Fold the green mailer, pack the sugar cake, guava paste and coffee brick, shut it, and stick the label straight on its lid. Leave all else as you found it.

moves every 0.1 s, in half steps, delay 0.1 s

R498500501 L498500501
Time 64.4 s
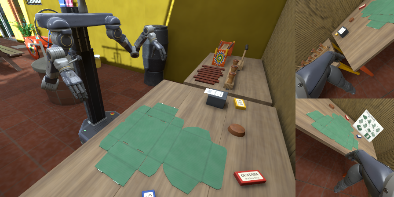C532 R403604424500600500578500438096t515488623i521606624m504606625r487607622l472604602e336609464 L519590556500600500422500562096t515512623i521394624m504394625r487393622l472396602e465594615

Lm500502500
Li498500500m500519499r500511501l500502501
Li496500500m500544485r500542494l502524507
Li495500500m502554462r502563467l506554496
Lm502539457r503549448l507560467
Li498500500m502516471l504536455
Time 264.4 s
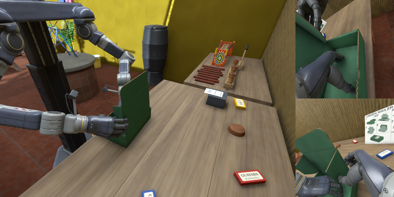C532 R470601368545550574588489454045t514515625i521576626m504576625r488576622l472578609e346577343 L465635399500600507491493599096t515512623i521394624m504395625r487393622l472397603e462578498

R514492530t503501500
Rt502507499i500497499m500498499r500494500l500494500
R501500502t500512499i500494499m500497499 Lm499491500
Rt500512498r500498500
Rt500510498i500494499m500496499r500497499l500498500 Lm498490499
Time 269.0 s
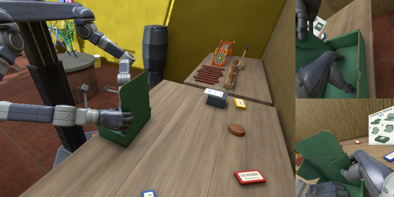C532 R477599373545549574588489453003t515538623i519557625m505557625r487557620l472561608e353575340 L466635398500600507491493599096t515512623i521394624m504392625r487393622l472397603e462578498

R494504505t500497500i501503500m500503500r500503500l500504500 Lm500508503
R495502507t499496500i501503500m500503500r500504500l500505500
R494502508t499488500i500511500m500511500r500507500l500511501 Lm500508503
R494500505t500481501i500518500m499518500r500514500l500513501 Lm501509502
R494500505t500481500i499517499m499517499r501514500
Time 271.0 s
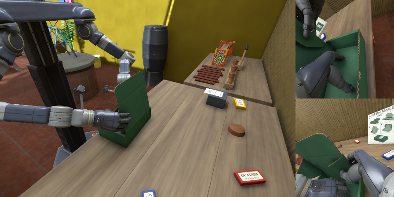C532 R472600371545550574588490453015t515532623i521561624m504563624r488563623l472562610e348576342 L466635398500600507491493599096t515512623i521394624m504393624r487393622l472397603e462578498

R460498426r500497499
R462498428t501491501i500510501m500509501r500510500l500509500
R460496432495496504500t500488501i500515501m500513500r500514500l498516501 Lm500510503
R466494453491492505500r500511500l500512501
R482494481494494502500t500495500i500505500r500506500l501508500 Lm501510503
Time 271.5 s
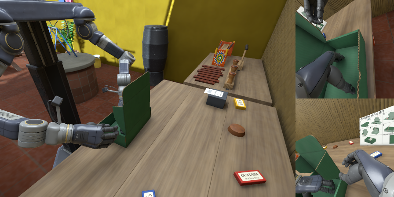C532 R461599352544551574588490455032t515524624i521570626m504570626r488570622l472570610e341577344 L466635398500600507491493599096t515512623i521394624m504393625r487393622l472397603e462577498

R496498498r500502500
Rl500502499
L498500501500500500500
hold
R498498501
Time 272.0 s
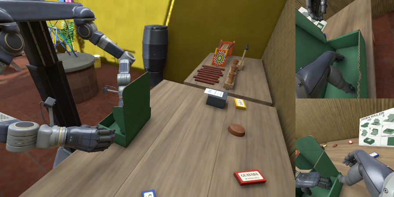C532 R459599349541553574590490457041t515519624i521575625m504575625r488576622l472578609e340576344 L466635398500600505491495599096t515512623i521394624m504398627r487393622l472397603e462578499

R497498503 Lm500502500
L501502504m500501500
Lm499500500
Lm500499500
Lm499497499
Lm499496499
Lm499496499
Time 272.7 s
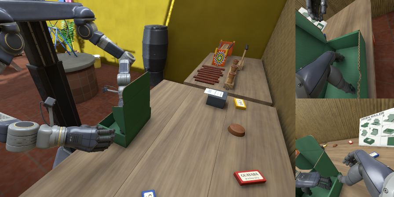C532 R459599349541553574590490457041t515519624i521575625m504575625r488576622l472578609e340576344 L466635398500600506492494599096t515512623i521394624m504398626r487393622l472397603e462578498

Lm499496499
Lm500496499
Lm500496500
hold
Lm500497500
hold
R497498500
R486494489493494504500 L498506504504500502500
R470490476485488507500 L498512510507500502500
R462490469482486507500 L498514510508500501500m500501500
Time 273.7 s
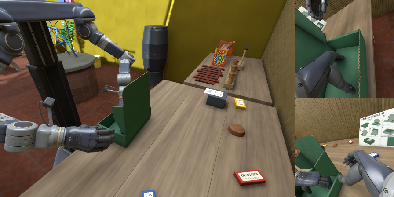C532 R457598347538557573591490460041t515519624i521575625m504575625r488576622l472578609e339573342 L466635398500600507491493599096t515512623i521394624m504391625r487393622l472396603e462577498

R465492469485484507500
R479494481491490505500 Lm500504502
Lm500505502
R498500501 Lm500506503
hold
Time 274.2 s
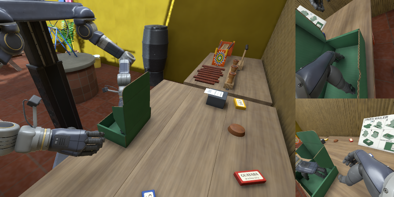C532 R450597342530565570595490469041t515519624i521575625m504575625r488576622l472578609e338570340 L466635398500600508491492599096t515512623i521394624m504390624r487393622l472397603e462577498

Lm500507503
Lm500508503
Lm500508503
Lm500509503
hold
Lm500509502
Lm500510502
hold
Lm500510502
Lm500511502
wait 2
Lm501512502
L496496511
L494460518
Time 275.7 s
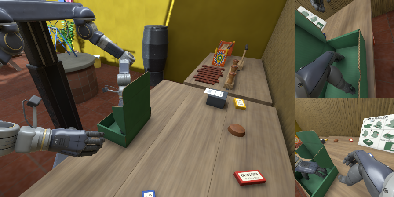C532 R451597342530565570595490469041t515519624i521575625m504575625r488576622l472578609e338570340 L465634399500600509491491599096t515512623i521394624m504397626r487393622l472396603e462577498

L490426526504498502500m500505501e518474519
L488408539498496501500m500494499e516472536
L486410545497496500500m499491499e510476541
L487418544497496500500e506480539
L490442532m500497499e504484527
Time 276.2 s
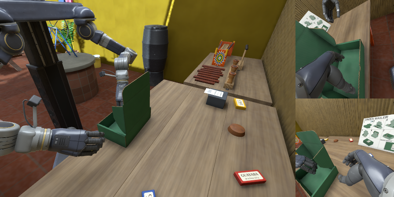C532 R451597342530565570595490469041t515519624i521575625m504575625r488576622l472578609e338570340 L463612409499600507488493599096t515512623i521394624m504395626r487393622l472396603e465571508

L494474515500498500500
hold
hold
hold
hold
hold
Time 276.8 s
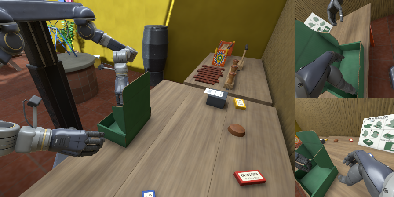C532 R451597342530565570595490469041t515519624i521575625m504575625r488576622l472578609e338570340 L462609410499600507487493599096t515512623i521394624m504394625r487393622l472396603e465570509

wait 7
Lr500502500
Li501500500r500520501l501507503
Li502500500m501499500r501551487l503534505
Li503500500m502499500r502561457l506559485
Li502500500r502540448l505552459
Lm501500500r501513466l501525456
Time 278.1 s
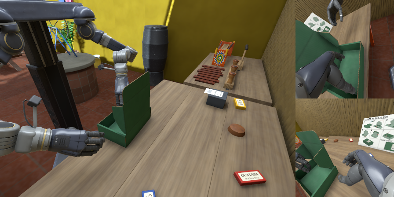C532 R451597342530565570595490469041t515519624i521575625m504575625r488576622l472578609e338570340 L462609410499600507487493599096t515512623i524394624m506393625r489460582l477458587e465570509

Ll502504476
Lr501500498
Lr501500498l501500498
Lr500500498l501500498
Lr500500498
Lr500500498l500500498
hold
Lr500499499l500499499
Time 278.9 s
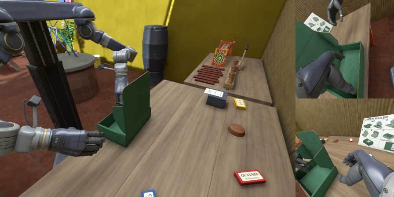C532 R451597342530565570595490469041t515519624i521575625m504575625r488576622l472578609e338570340 L462609410499600507487493599096t515512623i524394624m506393625r490461567l479462561e465570509

hold
Lr500499499l500499499
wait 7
L490494526497498500500m500501500
L483488552494496499500
L479486569494494499500
L477486573494492499500
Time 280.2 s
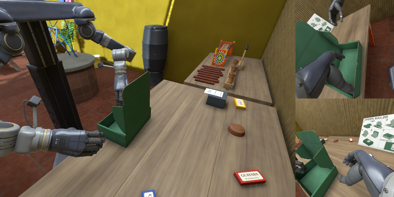C532 R451597342530565570595490469041t515519624i521575625m504575625r488576622l472578609e338570340 L460607417500600504485496599096t515512623i524394624m506394625r490460566l479461559e462572515

L479486566494494499500e457506571
L483488555494496499500
L490494532
L496498511
hold
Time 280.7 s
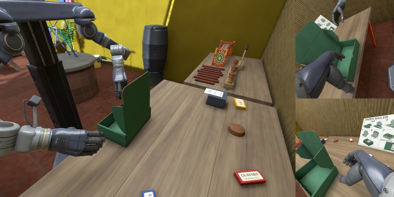C532 R451597342530565570595490469041t515519624i521575625m504575625r488576622l472578609e338570340 L456604431500600499481501598096t515512623i524394624m506394625r490460566l479461559e451574532

hold
hold
L498500501500498500500
hold
hold
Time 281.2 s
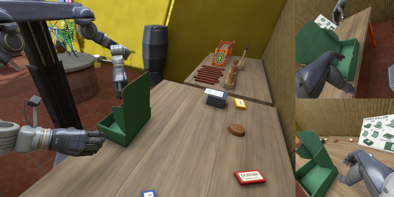C532 R451597342530565570595490469041t515519624i521575625m504575625r488576622l472578609e338570340 L456604431500600500480500598096t515512623i524394624m506394625r490460566l479461559e451574532

hold
B500501499
B500504494
B499509487
B498515478
B498520470
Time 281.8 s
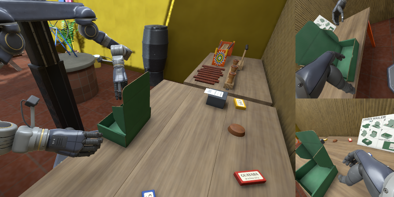C532 R448597341532565569594490467041t515519624i521575625m504575625r488576622l472578609e336570342 L456604430500600500483500598096t515512623i524394624m506394625r490460566l479461559e454574532

R499498506498500501500 B497525462
B497530455
B497535448
B497539442
B497543437
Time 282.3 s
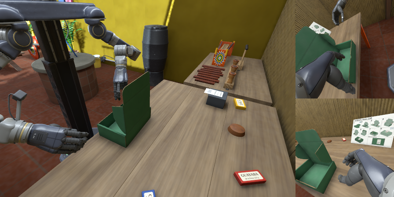C532 R434597343542565563587491451041t515519624i521575625m504575625r488576622l472578609e325570361 L457604430500600500500500600096t515512623i524394624m506394625r490460566l479461559e470574530

B497546432
B497549428
B497551424
B497553422
B497554421
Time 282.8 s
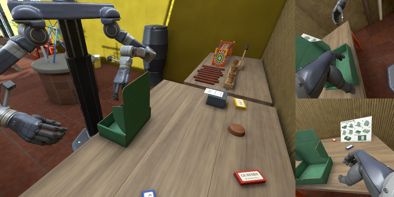C532 R414597351558565549570491429041t515519624i521575625m504575625r488576622l472578609e313570397 L459604428500600500527500596096t515512623i524394624m506394625r490460566l479461559e499574521

B497554420
B497553420
B497553421
B497551424
B497549427
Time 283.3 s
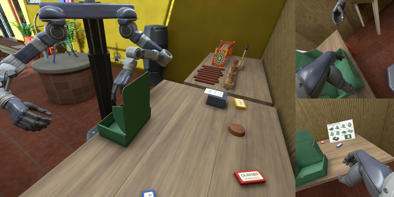C532 R394597366570565528545491411041t515519624i521575625m504575625r488576622l472578609e312570440 L461604425500600500555500583096t515512623i524394624m506394625r490460566l479461559e527574502

B497547430
B497544434
B497540440
B497536446
B497532453
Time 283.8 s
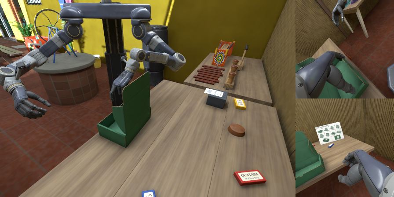C532 R382597383575565510521491403041t515519624i521575625m504575625r488576622l472578609e322570476 L461604423500600500575500567096t515512623i524394624m506394625r490460566l479461559e545574479

B498527460
B498522467
B498517475
B499511483
B500505492
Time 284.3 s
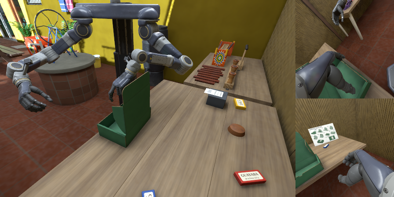C532 R377597392576565500508491401041t515519624i521575625m504575625r488576622l472578609e331570495 L461604421500600500583500556096t515512623i524394624m506394625r490460566l479461559e552574465

hold
hold
L500498503
hold
hold
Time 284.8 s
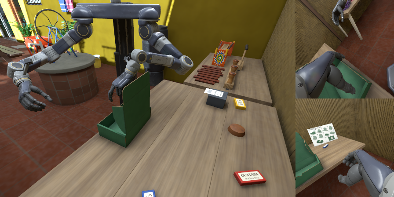C532 R377597393576565499507491401041t515519624i521575625m504575625r488576622l472578609e332570496 L461604421500600500583500555096t515512623i524394624m506394625r490460566l479461559e553574463

hold
hold
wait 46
L516466500500492500500
L530432499500484500500
L538416500500480500500
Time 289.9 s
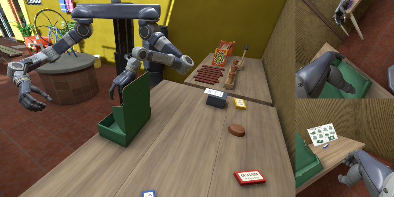C532 R377597392576565499507491401041t515519624i521575625m504575625r488576622l472578609e332570496 L463599421500600500581500559096t515512623i524394624m506394625r490460566l479461559e553573463

L540410498500478500500
L542406497500478500500e519448476
L542406497500478500500e521438475
L542406497502478499500e521436475
L543406499502476499500e518434478
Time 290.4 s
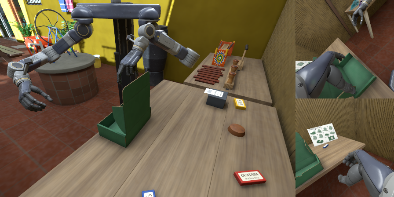C532 R377597393576565499507491401041t515519624i521575625m504575625r488576622l472578609e332570496 L476571420500600500565500576096t515512623i524394624m506394625r490460566l479461559e560558457

L549408496500476500500e517436489
L557416494500476500500e521444504
L575444493502476499500e528470531
L590476491502476499500e530502558
L596508491500480500500e524534576
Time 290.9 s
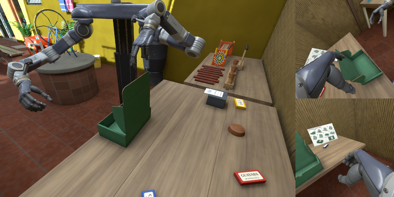C532 R377597392576565499507491401041t515519624i521575625m504575625r488576622l472578609e332570496 L492553418500600500547500588096t515512623i524394624m506394625r490460566l479461559e565547459

L596530491500482500500e514554584
L596540491500484500500e504558584
L593542491500486500500e498552579
L593542491499484498500
L593542491500484497500
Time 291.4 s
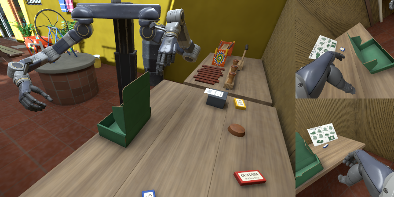C532 R377597393576565499507491401041t515519624i521575625m504575625r488576622l472578609e332570496 L521564414499600500530500595096t515512623i524394624m506394625r490460566l479461559e567563485

L594544488502482499500
L591544485500480500500e484530544
L589546479499478498500e487524534
L588546477499476498500e488520523
L585548474499474498500e487518513
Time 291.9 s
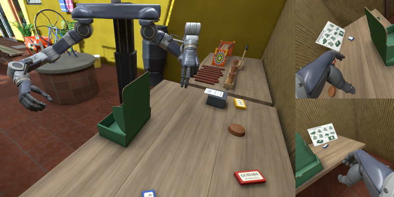C532 R377597393576565499507491401041t515519624i521575625m504575625r488576622l472578609e332570496 L544575410499600500513500599096t515512623i524394624m506394625r490460566l479461559e563570495

L585548472499474498500e488516507
L585548472499474498500e490512500
L585548472499472498500e493510495
L584548470499472498500e497506490
L582548471499472498500
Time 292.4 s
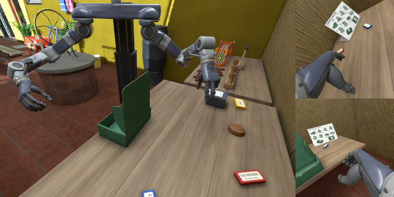C532 R377597393576565499507491401041t515519624i521575625m504575625r488576622l472578609e332570496 L568589402500600500488500599096t515512623i524394624m506394625r490460566l479461559e561574496

L584548470499472498500
L584548470499472498500
L584548470499472498500
L584546470499472498500e506488467
L584546470499472498500e508484462
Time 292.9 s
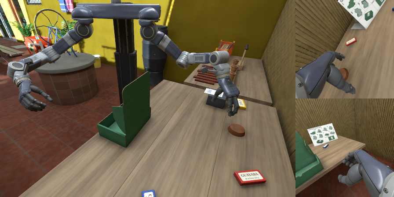C532 R377597393576565499507491401041t515519624i521575625m504575625r488576622l472578609e332570496 L595605393500600501460499591096t515512623i524394624m506394625r490460566l479461559e561573488

L584546470499472498500e506484457
L577542471497476500500e503482453
L565534475496478498500
L537518485497486497500
hold
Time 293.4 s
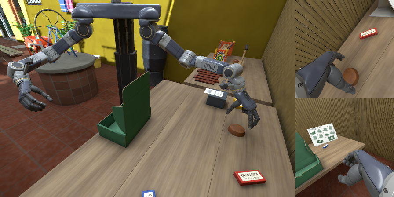C532 R377597392576565499507491401041t515519624i521575625m504575625r488576622l472578609e332570496 L613616387499600501442499582096t515512623i524394624m506394625r490460566l479461559e562569478

hold
hold
hold
hold
L499498498
hold
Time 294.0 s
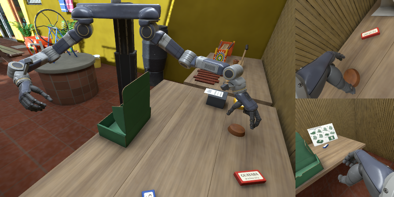C532 R377597392576565499507491401041t515519624i521575625m504575625r488576622l472578609e332570496 L613616386500600500442500581096t515512623i524394624m506394625r490460566l479461559e562569477

L500496500
hold
hold
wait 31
L514532511
L528564521
